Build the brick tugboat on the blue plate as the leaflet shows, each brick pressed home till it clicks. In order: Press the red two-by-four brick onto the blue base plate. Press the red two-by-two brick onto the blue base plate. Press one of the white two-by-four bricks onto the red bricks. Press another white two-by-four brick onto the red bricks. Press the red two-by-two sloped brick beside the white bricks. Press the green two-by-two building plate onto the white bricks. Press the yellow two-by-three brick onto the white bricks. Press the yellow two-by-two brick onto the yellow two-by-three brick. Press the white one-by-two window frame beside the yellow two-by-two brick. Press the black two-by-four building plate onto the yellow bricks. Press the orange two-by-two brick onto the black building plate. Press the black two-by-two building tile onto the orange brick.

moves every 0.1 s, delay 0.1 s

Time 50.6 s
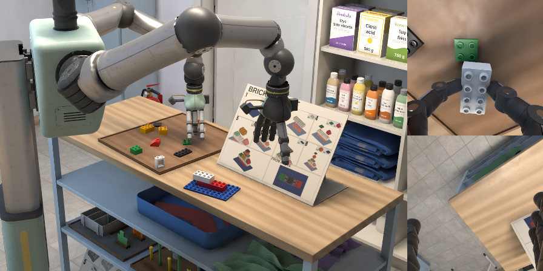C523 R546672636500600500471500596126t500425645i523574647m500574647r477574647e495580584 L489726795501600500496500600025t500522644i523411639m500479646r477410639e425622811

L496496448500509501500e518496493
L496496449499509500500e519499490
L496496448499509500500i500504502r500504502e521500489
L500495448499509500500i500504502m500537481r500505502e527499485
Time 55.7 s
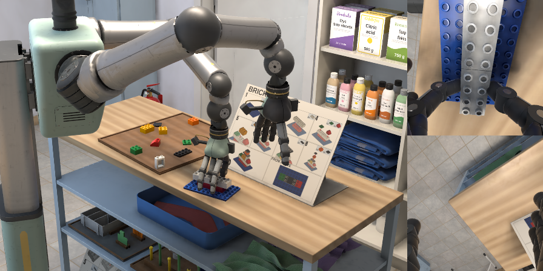C523 R546672636500600500471500596126t500425645i523574647m500574647r477574647e495580585 L512730707501600498551502586025t500521644i523422645m500479646r477423645e473626762

L498502501m500500501
L498500500t500501500
L498497500m500501500
L498495500t500501500i500498499m500500499r500498499
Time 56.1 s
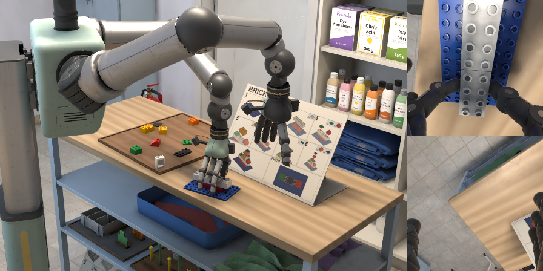C523 R547672636499600500471500596126t500425645i523574647m500574647r477574647e495580584 L511730707500600498551502586029t500524644i523422645m500477647r477423645e474626762

L499492501t500505500i500497499m500496499r500497499
L498489502t500508500i500486493m500494499r500487493
L495483507t500507501i500483491r500483491
L491479512500502500500t500504501i500484490m500497501r500484490
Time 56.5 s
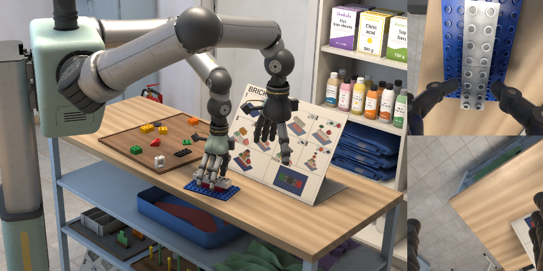C523 R547672636500600500471500596126t500425645i523574647m500574647r477574647e495580584 L511726708500600498551502586040t500529644i523411639m500472646r477412640e473624764

L488483516500508500500t500501501i500489492r500488491
L486491519500515500500r500493494
L486495520500518500500r500492493
L486497519500518500500i500496496
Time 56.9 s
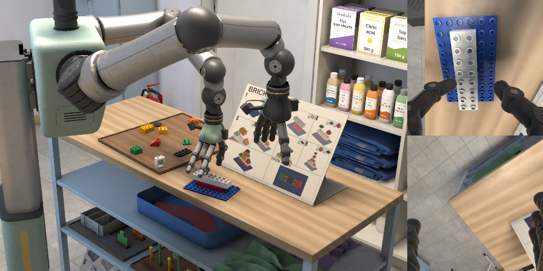C523 R547672636500600500471500596126t500425645i523574647m500574647r477574647e495580584 L506721715500600498566502575042t500531645i523401632m500471647r477402633e469619773

L486498519501518500500r500496496
L486498519501519500500i500497497r500496496
L486499519500519500500
L486499519500518500500r500496496
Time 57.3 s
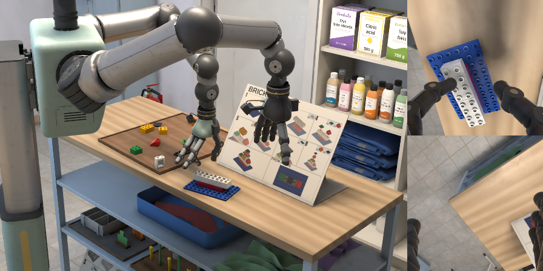C523 R547672636500600500471500596126t500425645i523574647m500574647r477574647e495580584 L500720723499600499584501553042t500531645i523401633m500471647r477401632e464616780

L486499520500518500500e489492514
L486499519500518500500
L486499519500519500500
L486499520500518500500
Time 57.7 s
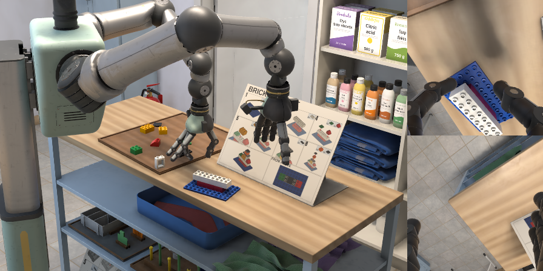C523 R547672636500600500471500596126t500425645i523574647m500574647r477574647e495579584 L494720732499600499596501528042t500531645i523401632m500471647r477401633e459613786

L486500520501518500500r500496496
L486499519501518500500
L486499519500518500500i500496496
L486499519500518500500
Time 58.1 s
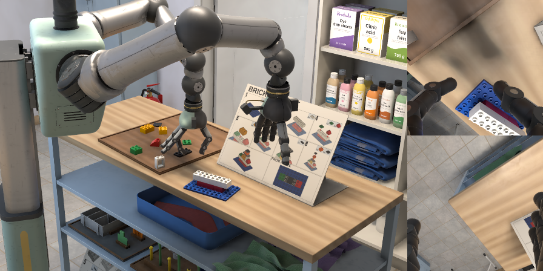C523 R547672636500600500471500596126t500425645i523574647m500574647r477574647e495579584 L489720740499600499600501500042t500531645i523401632m500471647r477402633e452611793

L486499519500518500500r500496496
L486499519500519500500e485494512
L487499519500519500500
L487499519500518500500e483502513
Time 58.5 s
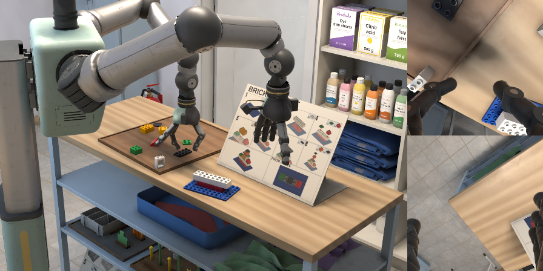C523 R547672636500600500471500596126t500425645i523574647m500574647r477574647e495579584 L483720749499600500596501472042t500531645i523401632m500471647r477402633e445609798

L486499519500518499500r500496496e479509516
L486500519500518499500
L486500519501519500500
L486499518501519500500
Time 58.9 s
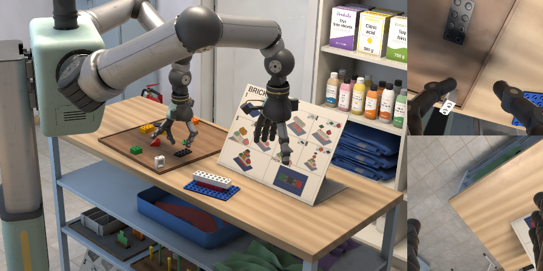C523 R546672636500600500471500596126t500425645i523574647m500574647r477574647e495579584 L476720758499600500582501443042t500531645i523401632m500471647r477402633e436611805

L487499518500518500500r500496496e478506513
L487499518500518500500e475510514
L486499519500518500500
L486498519500518500500
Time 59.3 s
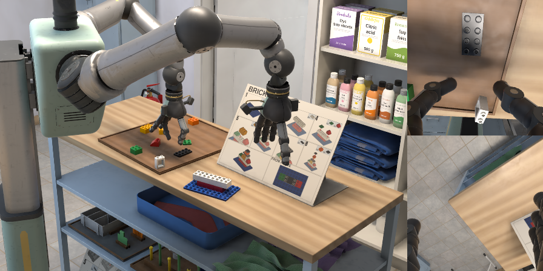C523 R546672636499600500471500596126t500425645i523574647m500574647r477574647e495580584 L471720766499600500564500423042t500531645i523401632m500471647r477402634e425614810

L487499519501518500500r500496496
L486500518501518500500
L487499518500518499500
L486499519500519499500
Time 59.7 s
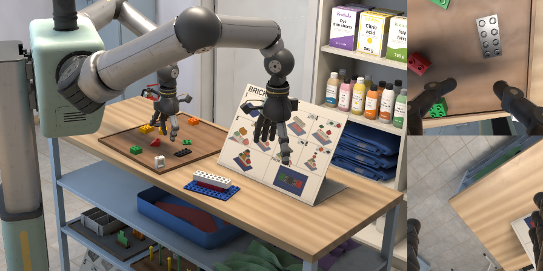C523 R547672636500600500471500596126t500425645i523574647m500574647r477574647e495580585 L466720774500600500543500410042t500531645i523401632m500471647r477403634e414615814

L486499519500519500500
L487499518500519500500r500496497e479508504
L487499519501518500500
L486500519501518500500
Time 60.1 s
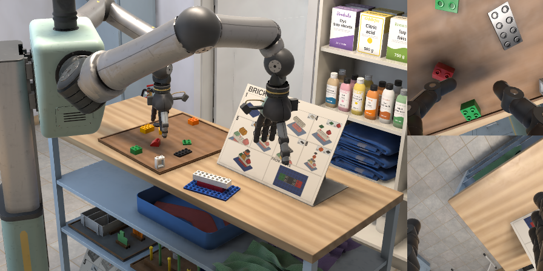C523 R546672636500600500471500596126t500425645i523574647m500574647r477574647e495580585 L460720782500600500516500401042t500531645i523401632m500471647r477401633e403617816

L486501518500519500500r500496496
L487503517500518500500
L488506516500515500500r500496497
L491508512500511500500r500497498
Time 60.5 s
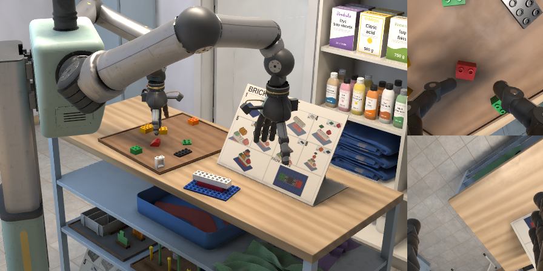C523 R546672636500600500471500596126t500425645i523574647m500574647r477574647e495580585 L455721790500600500490500400042t500531645i523401632m500471647r477400632e394620817

L495505506501506500500r500496497
Lr500499499
hold
hold
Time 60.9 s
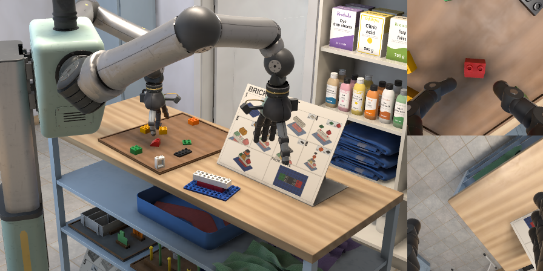C523 R547672636500600500471500596126t500425645i523574647m500574647r477574647e495580585 L454723792500600500485500401042t500531645i523401632m500471647r477398629e392621817

hold
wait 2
L500500498
hold
hold
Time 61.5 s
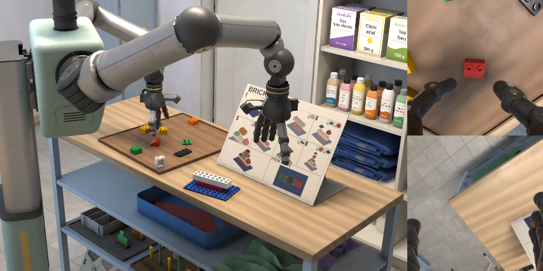C523 R546672636500600500471500596126t500425645i523574647m500574647r477574647e495580585 L454723791500600500485500401042t500531645i523401632m500471647r477398629e393620817

hold
L498511500
L497522501
L497523501
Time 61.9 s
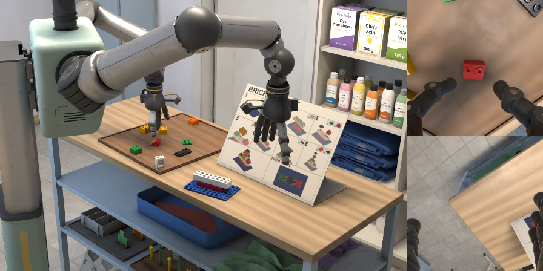C523 R546672636500600500471500596126t500425645i523574647m500574647r477574647e495580585 L454727792500600500485500401042t500531645i523401632m500471647r477398629e394622817

L499519500t500498500i500496497m500502500
L499513499t500495500m500506500
L499506499t500495500
Lt500495500m500506500
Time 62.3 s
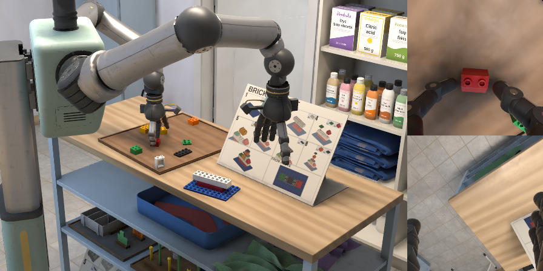C523 R547672636500600500471500596126t500425645i523574647m500574647r477574647e495580585 L453734792500600500485500401036t500528645i523398630m500474647r477398629e396623817

L499499499500499500500t500495500m500506500
Lt500495500m500505500
Lt500499500m500502499
L500497499t500490496i500503502m500517493r500502502
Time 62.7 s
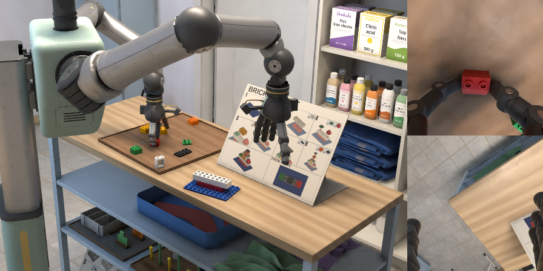C523 R546672636500600500471500596126t500425645i523574647m500574647r477574647e495580585 L453734792500600500486500401029t500524645i523397629m500478647r477398629e397623817

L502487495t500480492i500506505m500531485r500505505
L505478490500499500500t500476490i500506505m500535482r500506505
L509479485500493500500t500475489i500506505m500537480r500507505
L511485482500486500500t500474488i500506505m500538479r500506505
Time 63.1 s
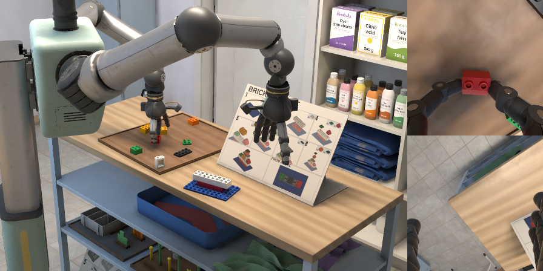C523 R546672636500600500471500596126t500425645i523574647m500574647r477574647e495580585 L455728789500600500488500401025t500523644i523403634m500480646r477403634e398621817

L513490480500483500500i500507505m500538480r500507505
L513493480500482500500t500475489i500507504r500507504
L513495479500481500500i500507504m500539479r500506504
L513497479499482500500t500475489i500507504r500506504
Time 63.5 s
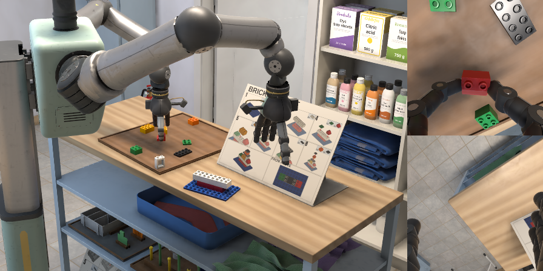C523 R547672636500600500471500596126t500425645i523574647m500574647r477574647e495580585 L461725781500600501514501401025t500522644i523411639m500480646r477411640e408620816

L513497479499482500500i500507504r500507504
L513497480500482500500i500507504r500504502
L513497480500482499500
L513498479500481499500i500504502r500502501
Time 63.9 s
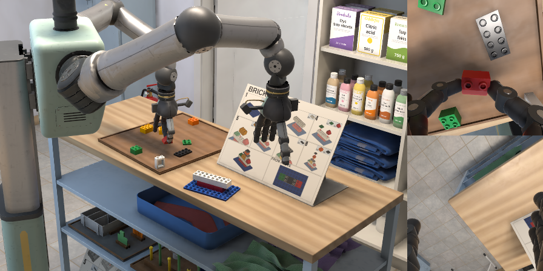C523 R546672636500600500471500596126t500425645i523574647m500574647r477574647e495580585 L468724772500600500541500409025t500522644i523419644m500480646r477417643e418620813

L513498479500482500500
L513497479500482500500
L513497480500482500500
L513498480500481500500
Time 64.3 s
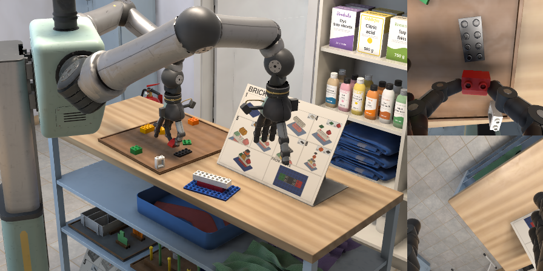C523 R547672636500600500471500596126t500425645i523574647m500574647r477574647e495580585 L474723763500600501564500423025t500522644i523421645m500480646r477419644e428620809

L513498480500481500500
L513497480500482500500
L513497479500482500500
L513498479500482500500
